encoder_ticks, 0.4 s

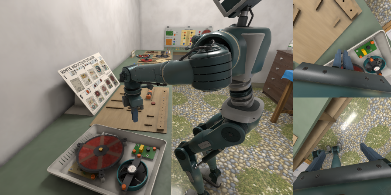R joints 113 66 -119 122 -86 79 -127, 378 -282 921, 0 0 -100, 0 -100 0, 110. L joints 74 114 -89 120 -91 75 71, 236 504 884, -1 -1 -100, -90 43 0, 8. Torso joints 365. Base. Camera -173 859 1275, 61 -64 -47, -73 -68 -1
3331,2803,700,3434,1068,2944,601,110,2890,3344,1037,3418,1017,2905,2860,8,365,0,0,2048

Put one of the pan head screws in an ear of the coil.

3331,2803,699,3434,1067,2944,601,110,2894,3362,1002,3271,1046,2878,2730,0,365,0,0,2048
